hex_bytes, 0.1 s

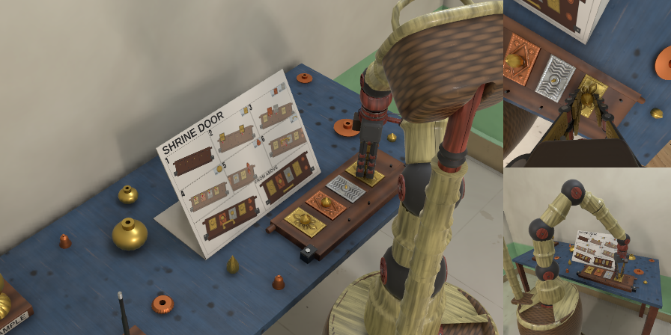R 304 1373 1460, 0 100 0, 20 0 98, 24. Base. Camera 1422, 0 69 73, 100 -1 0

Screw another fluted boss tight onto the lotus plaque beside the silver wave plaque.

7FD7FA804802803A8BE49800800800
